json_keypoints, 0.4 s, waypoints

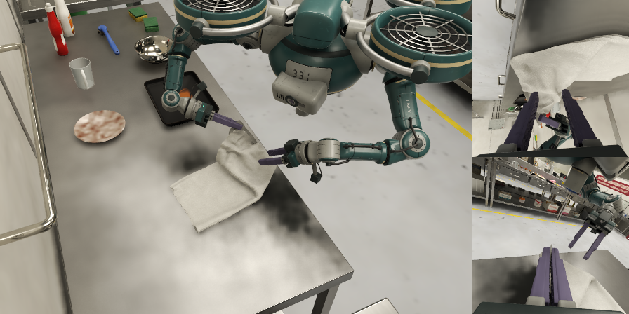R 135 -192 118, -17 94 -29, 91 26 33, 2. L 207 -71 85, -21 -78 -59, 96 -27 0, 40. Camera 1094 150 977, -67 -24 -70, -35 93 1
{"right": {"points": [155.0, -305.4, 152.6, 124.6, -195.4, 114.1, 144.8, -189.5, 121.4]}, "left": {"points": [232.4, 22.3, 155.8, 235.6, -79.3, 85.3, 178.0, -63.4, 85.2]}}

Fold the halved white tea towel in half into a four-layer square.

{"right": {"points": [158.1, -309.2, 153.2, 128.7, -198.9, 114.9, 146.8, -193.6, 121.5]}, "left": {"points": [225.8, 19.9, 153.4, 231.2, -80.8, 81.9, 173.2, -66.3, 82.0]}}
